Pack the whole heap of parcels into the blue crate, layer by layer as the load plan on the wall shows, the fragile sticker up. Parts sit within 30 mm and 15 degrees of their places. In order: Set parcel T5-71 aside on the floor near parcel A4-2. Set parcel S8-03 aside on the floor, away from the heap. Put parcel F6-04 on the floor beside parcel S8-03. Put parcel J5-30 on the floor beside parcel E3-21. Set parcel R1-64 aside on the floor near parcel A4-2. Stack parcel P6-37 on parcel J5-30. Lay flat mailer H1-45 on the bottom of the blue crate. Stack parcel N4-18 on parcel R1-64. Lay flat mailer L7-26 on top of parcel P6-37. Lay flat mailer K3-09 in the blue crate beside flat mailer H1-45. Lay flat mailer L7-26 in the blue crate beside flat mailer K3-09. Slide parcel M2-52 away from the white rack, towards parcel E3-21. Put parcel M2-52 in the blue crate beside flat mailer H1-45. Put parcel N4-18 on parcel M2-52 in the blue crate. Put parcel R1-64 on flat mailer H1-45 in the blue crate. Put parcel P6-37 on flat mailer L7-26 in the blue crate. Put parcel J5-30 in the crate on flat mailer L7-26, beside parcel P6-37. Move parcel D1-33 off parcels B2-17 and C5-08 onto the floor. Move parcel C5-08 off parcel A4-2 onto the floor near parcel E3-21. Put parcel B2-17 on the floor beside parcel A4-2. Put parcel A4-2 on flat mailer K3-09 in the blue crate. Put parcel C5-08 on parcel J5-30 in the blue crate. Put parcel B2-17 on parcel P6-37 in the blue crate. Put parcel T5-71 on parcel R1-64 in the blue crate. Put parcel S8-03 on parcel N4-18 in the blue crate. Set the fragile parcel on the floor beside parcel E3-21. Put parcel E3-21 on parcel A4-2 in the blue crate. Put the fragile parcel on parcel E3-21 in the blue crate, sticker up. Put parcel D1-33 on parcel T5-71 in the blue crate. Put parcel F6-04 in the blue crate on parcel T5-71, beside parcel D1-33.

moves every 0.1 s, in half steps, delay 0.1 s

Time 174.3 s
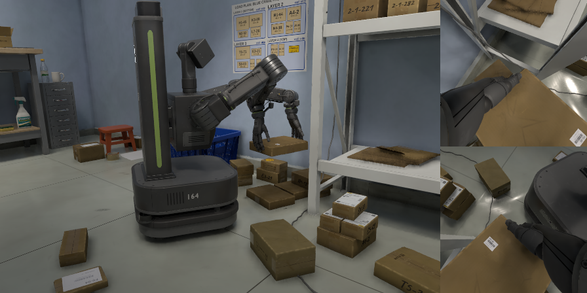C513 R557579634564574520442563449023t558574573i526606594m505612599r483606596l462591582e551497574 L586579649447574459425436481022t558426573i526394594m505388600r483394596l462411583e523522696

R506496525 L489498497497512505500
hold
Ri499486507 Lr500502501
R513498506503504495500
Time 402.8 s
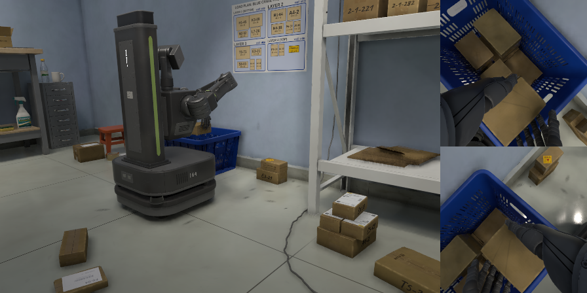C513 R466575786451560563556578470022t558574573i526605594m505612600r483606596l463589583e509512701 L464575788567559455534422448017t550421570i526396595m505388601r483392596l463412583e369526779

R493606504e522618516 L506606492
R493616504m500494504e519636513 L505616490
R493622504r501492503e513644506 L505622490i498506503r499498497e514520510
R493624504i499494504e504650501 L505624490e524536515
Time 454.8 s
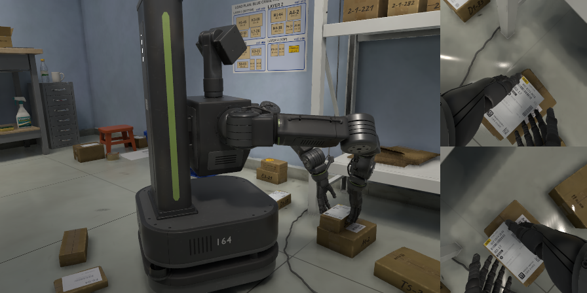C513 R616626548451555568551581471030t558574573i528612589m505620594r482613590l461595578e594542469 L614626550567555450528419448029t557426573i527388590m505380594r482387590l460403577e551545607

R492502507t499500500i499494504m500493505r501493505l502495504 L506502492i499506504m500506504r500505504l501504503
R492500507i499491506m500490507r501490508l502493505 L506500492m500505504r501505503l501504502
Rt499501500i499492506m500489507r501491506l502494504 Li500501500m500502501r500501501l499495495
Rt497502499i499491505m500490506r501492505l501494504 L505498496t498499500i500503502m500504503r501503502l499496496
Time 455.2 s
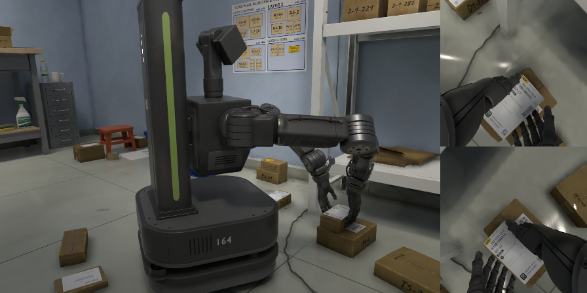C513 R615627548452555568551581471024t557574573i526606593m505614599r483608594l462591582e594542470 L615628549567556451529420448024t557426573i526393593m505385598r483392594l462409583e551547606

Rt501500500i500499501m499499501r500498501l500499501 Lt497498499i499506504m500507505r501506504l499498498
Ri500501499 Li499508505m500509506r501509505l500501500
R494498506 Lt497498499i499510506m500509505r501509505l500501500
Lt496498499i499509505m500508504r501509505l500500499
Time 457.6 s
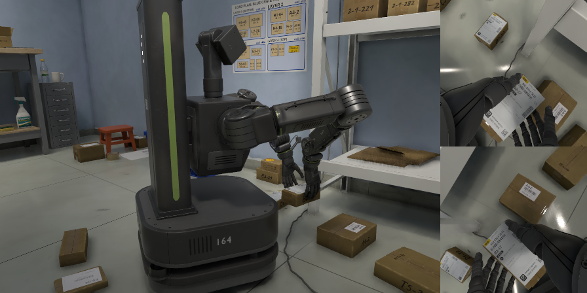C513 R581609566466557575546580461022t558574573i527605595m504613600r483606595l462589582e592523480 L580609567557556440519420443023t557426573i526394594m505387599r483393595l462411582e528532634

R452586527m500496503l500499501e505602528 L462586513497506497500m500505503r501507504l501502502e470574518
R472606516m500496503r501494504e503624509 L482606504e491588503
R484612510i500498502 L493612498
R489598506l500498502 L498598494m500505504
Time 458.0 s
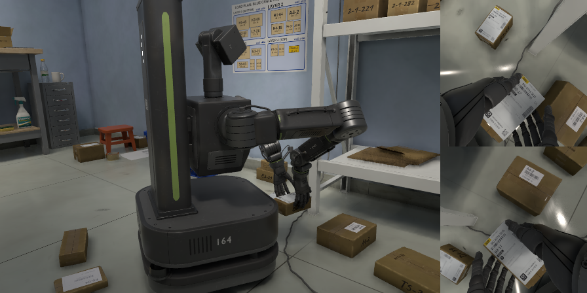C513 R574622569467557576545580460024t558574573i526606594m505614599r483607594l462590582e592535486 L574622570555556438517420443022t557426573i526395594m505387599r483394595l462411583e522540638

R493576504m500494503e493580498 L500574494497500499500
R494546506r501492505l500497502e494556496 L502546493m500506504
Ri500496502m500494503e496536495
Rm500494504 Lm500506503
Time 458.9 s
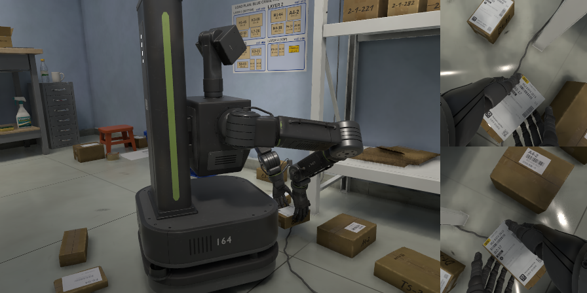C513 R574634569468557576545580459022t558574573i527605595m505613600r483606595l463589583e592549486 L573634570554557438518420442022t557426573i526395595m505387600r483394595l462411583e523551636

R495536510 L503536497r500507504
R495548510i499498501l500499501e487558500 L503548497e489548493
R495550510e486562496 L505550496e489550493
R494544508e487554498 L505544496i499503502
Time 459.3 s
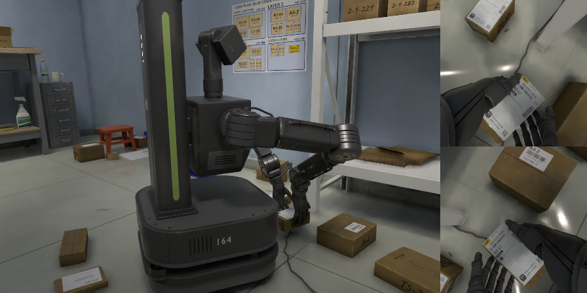C513 R574638570468557576544580459022t558574573i527605595m505612600r483606595l463589583e591553486 L573639570554557438518420442022t557426573i527395594m505387600r483394595l463411583e523554636

R494538508 L504536494
R494526508 L504524494
R494514506l500499501
L504504492
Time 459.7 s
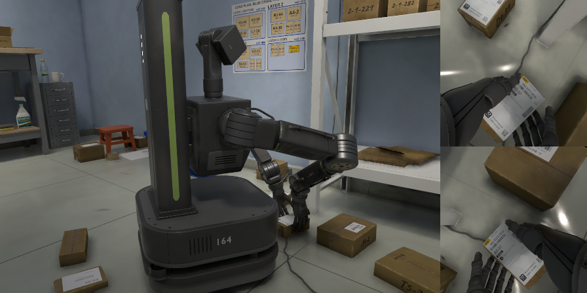C513 R574645570468557576544580459022t558574573i526605594m505612600r483606595l462589583e589559486 L573645571554557438518420442022t557426573i526395594m505387600r483394595l463411583e522559635

Rm499495503r500493505 Lm499505503l500501500
hold
Ri499499501
Ri500502500m500499501r501496502l499501499 Li500500501m499503501r500504503l500499500
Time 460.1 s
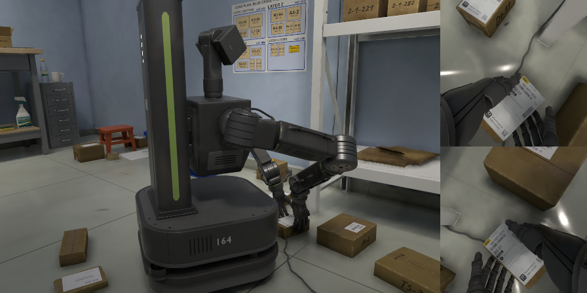C513 R574646570468556576544580459022t558574573i526605594m504612600r483606596l462589583e589560486 L573646571554557438518420442022t557426573i526395594m505387600r483394595l462411582e522560635

R496498506i500502499m500500501r501497502l499502499 Li500498499m500501500r500503502l500498499
R497498503i501502499m500500501r501497501l499502498 L503496495
R500498500i501504497m500502499r501500500l499504497 L501496497i501496497m500497498r500499500l499496497
R501498497i501504497m500502498r500499500 L500496500i500498499m500499500r500502502l499498498
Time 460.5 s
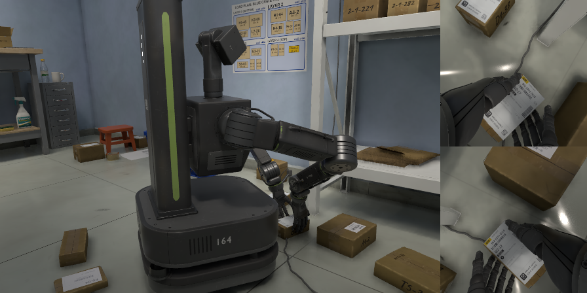C513 R574646570468556576544580460025t558574573i526608593m504615599r483608594l461592581e589560486 L574646570555556438517420443024t557426573i526393593m505386598r483392594l462409581e522560634

R503498495i501505496m500506495r500504497l499504497 Li501494495m500494496r500497498l499496496
R504498492i501503497r499504497l500502498 L499498503m500495496r499496497l499497498
R503492495r499504497 L499492503i501497497m500495496r499495496
R503482495r499503498 L497484503r500497497
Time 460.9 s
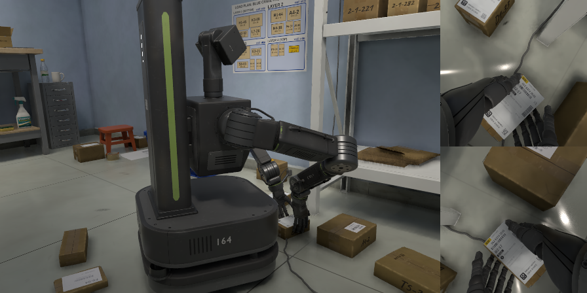C513 R574645570467555577544581461030t558574573i527613589m504620595r482612592l460596578e589560485 L574646570555555437517419444029t557426573i527388589m505381595r482389593l461404578e522560635

R501462497 L499462503
R502440499r500501499 L498440501
R500420500 L500420500r500499499
R500408500e515438487 L499408498e494442519
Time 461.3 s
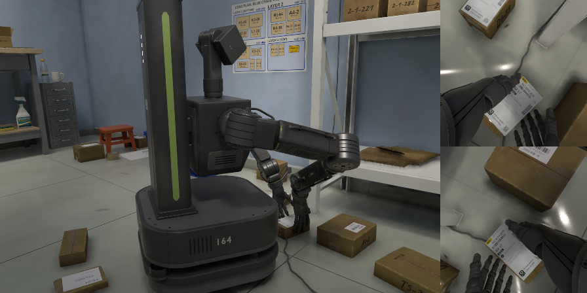C513 R574641569467555577543581461031t558574573i528614588m504621594r482615589l460596577e590557484 L573641571555555437517419444031t557426573i528387588m505378593r482386590l460403578e520557636

R500398500e515430487 L499398498
R499392498500502500500e512428485 L499394498500502500500
R498412494499506498500e510442480 L501412497502508499500
R499442485501514496500e506462481 L500442494506516500500
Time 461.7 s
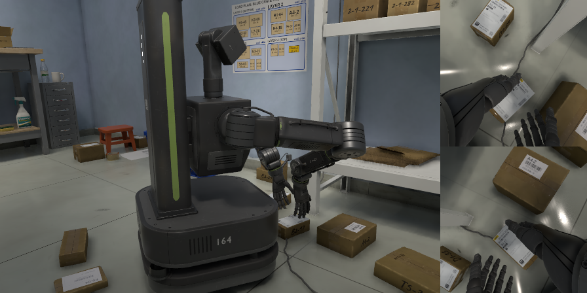C513 R575626569468555577543581460031t558574573i528614588m504621594r482615589l460596577e593547482 L573627571555555437517419444031t557426573i528387588m505378593r482386589l460403578e519548639

R500470475500524494500e504484480 L501470491510526499500
R499484465499534492500e502498476 L500486487515536499500
R498490456499540490500 L502492487516542499500
R497490453496544489500 L504494486518546498500
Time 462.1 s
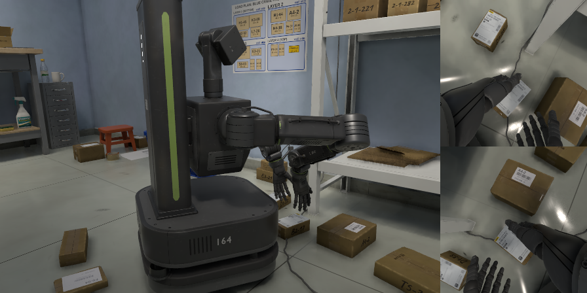C513 R575619566477556580541579456031t558574573i528614588m504621594r482615589l460596577e593543479 L573619570548558434510422439031t557426573i528387588m505378593r482386589l460403578e520542639

R495492453496546489500 L504496488520548496500
R493490454496548489500 L506496487519548494500
R492490456496548489500 L509496489518548492500
R490490457496548489500e498508513 L511496490518548492500
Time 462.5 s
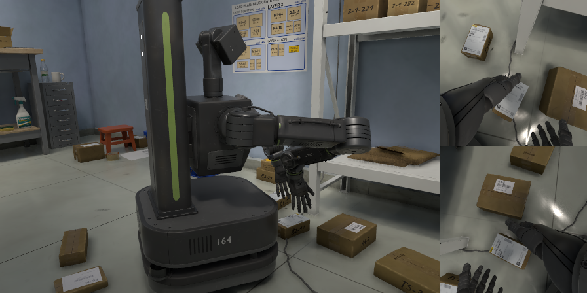C513 R575618559500559581534576445031t558574573i528614588m504621594r482615589l460596577e593545476 L573619568532564430492428431031t557426573i528387588m505378593r482386589l460403578e524539637

R486490458494548489500e499490530 L516496490518546490500e516496490
R484492459494548489500e499478542 L516496490518546490500e515502493
R483492461492548490500e496472556 L518496490515546489500e515498487
R483494461491548492500e493468561 L521496489515544487500
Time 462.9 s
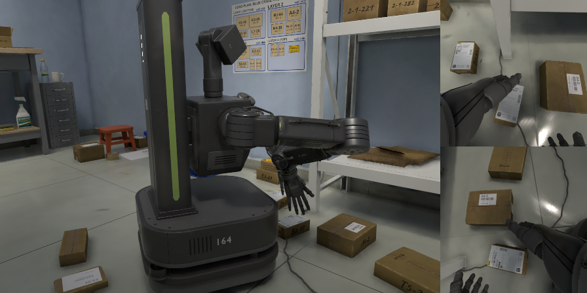C513 R574617552524560576523573436031t558574573i528614588m504621594r482615589l460596577e593545479 L575619566518569430471436429031t557426573i528387588m505378593r482386589l460403578e527537635

R482492464491548492500e490458571 L525498487514542485500
R480492467491550492500e484444584 L527498485512542485500e516494490
R479492469491548492500e477440590 L529498486512540485500e523490480
R480492473489546493500e474442585 L531496485510538486500
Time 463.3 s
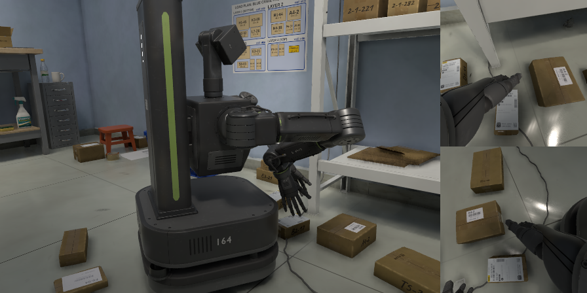C513 R572616546544562565508569429031t558574573i528614588m504621594r482615589l460596577e592539489 L578619564507574433451444434031t557426573i528387588m505378593r482386589l460403578e530536633

R485494480492536494500e477456565 L527498485508532487500
R491496486494524496500e482474542 L521498489505524490500e514504491
R496496493497514499500 L514498491504514492500e505510496
L507498496
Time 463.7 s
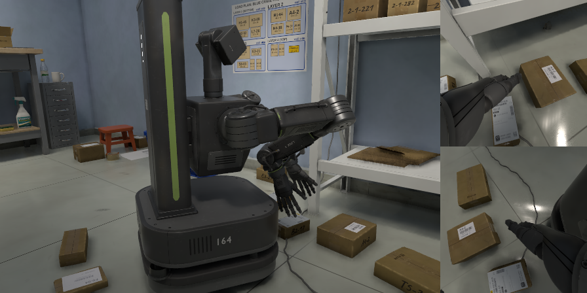C513 R570615542559562552495566425031t558574573i528614588m504621594r482615589l460596577e588531500 L582619562499576435436450442031t557426573i528387588m505378593r482386589l460403578e533534631

hold
hold
hold
B500500497
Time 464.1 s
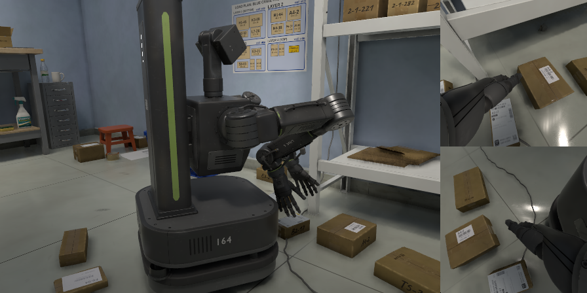C513 R569615542560563550493566425031t558574573i528614588m504621594r482615589l460596577e588531501 L583619562499577436433452443031t557426573i528387588m505378593r482386589l460403578e533535631

B500500486
B499499468
B498498451
B498498440
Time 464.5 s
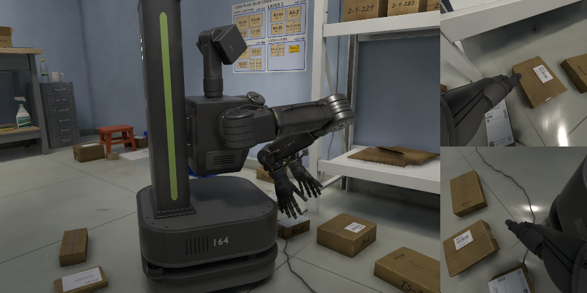C513 R571615536563563546489566426031t558574573i528614588m504621594r482615589l460596577e587531496 L585619555495577436430452448031t557426573i528387588m505378593r482386589l460403578e537535629

B498498436
B498498439
B498498449
B499499464
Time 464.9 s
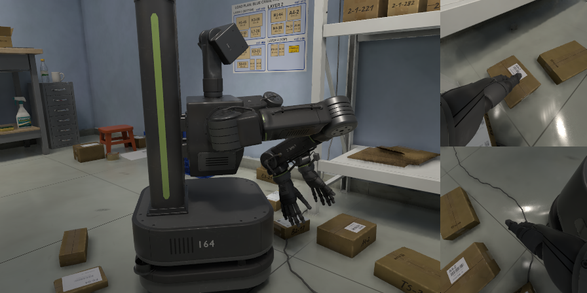C513 R572615519570563534476566429031t558574573i528614588m504621594r482615589l460596577e581531477 L590619535484577438422452461031t557426573i528387588m505378593r482386589l460403578e556535616

B500500483
hold
hold
hold
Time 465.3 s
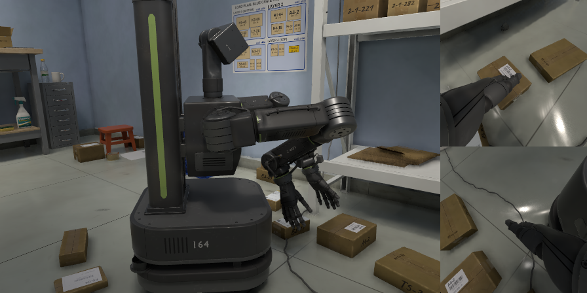C513 R572615515571563531472566430031t558574573i528614588m504621594r482615589l460596577e578531470 L591619530481577439420452464031t557426573i528387588m505378593r482386589l460403578e562535611

hold
R508500506500502500500e498496507 L510498505
R521500512e497484511 L523498513
R546500525497504499500e495474523 L549498526500502500500e496504508
R570498538497504499500e494476527 L575498540e491504510
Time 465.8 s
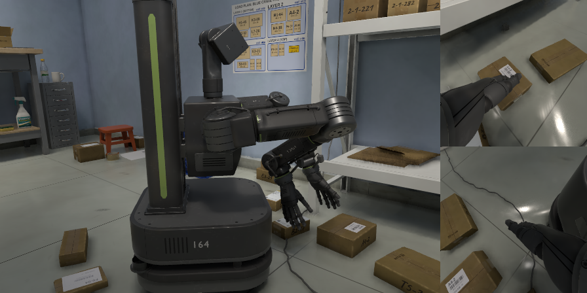C513 R573615516572563530472566430031t558574573i528614588m504621594r482615589l460596577e578530471 L592619531481577439420452464031t557426573i528387588m505378593r482386589l460403578e562535611

R593498551e496492520 L595500550
R606498559500502500500e499508511 L608498559
R614498563e502528506 L616498562
R617498564e503546503 L618496564
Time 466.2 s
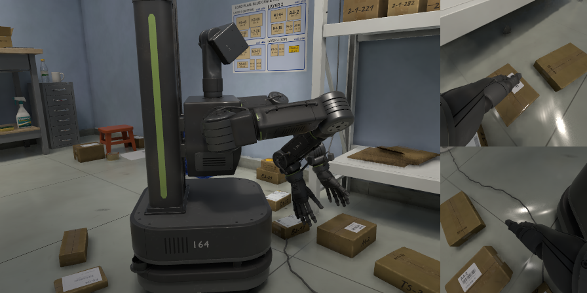C513 R585615522572563528471565430031t558574573i528614588m504621594r482615589l460596577e578528475 L604619538480577439420451465031t557426573i528387588m505378593r482386589l460403578e561535612

R613498561e505566503 L614496563
R605498555e502572506 L606498557e508512487
R584498542e498564507 L586496547e512528485
R561498530e498550507 L560498533
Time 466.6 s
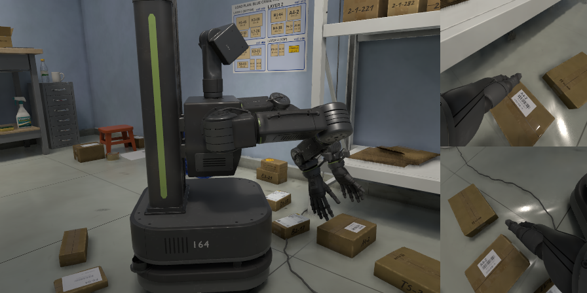C513 R603615532572563528470565430031t558574573i528614588m504621594r482615589l460596577e578536475 L622619547480577439420451465031t557426573i528387588m505378593r482386589l460403578e562537610

R535498518 L534498520
hold
hold
L503498501
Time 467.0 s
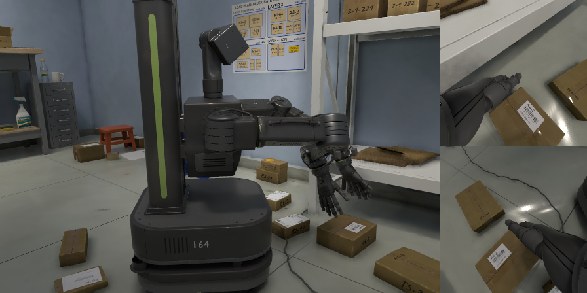C513 R611615536572563528470565430031t558574573i528614588m504621594r482615589l460596577e578542476 L630619551480577439420452465031t557426573i528387588m505378593r482386589l460403578e563540608

hold
hold
R499516498500502500500e498524501 L499514498500502500500
R499534498e496546499 L501532497
R499556498e491574499 L501554497
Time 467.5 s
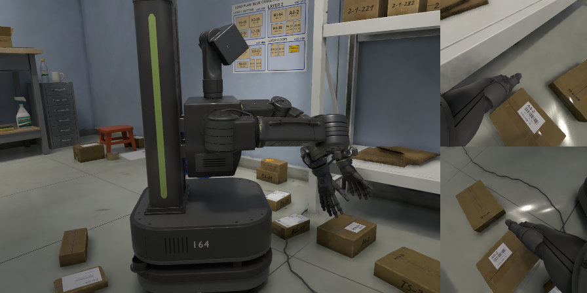C513 R611615536572563528471565430031t558574573i528614588m504621594r482615589l460596577e578542476 L630619552480577439419452465031t557426573i528387588m505378593r482386589l460403578e563540608

R499570498502502499500e487586498 L501570497502502499500
R499584498e480594498 L499582498
R497592499e475596500 L500590500
R497592499e470594504 L500590500
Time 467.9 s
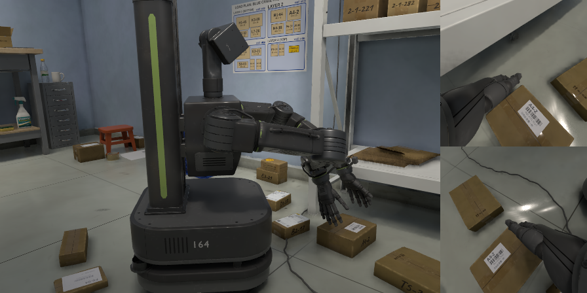C513 R611625536573563527469565431031t558574573i528614588m504621594r482615589l460596577e576554476 L630629551479577439419452466031t557426573i528387588m505378593r482386589l460403578e565546605

R497586499e468586506 L498586501
R497574499e468576506 L497574499
R497560499m500501498e470564506 L498562501m500501501l500499499
R498542501m500500499r500499501l500499501e477546506 L499542498i500501501l499498497
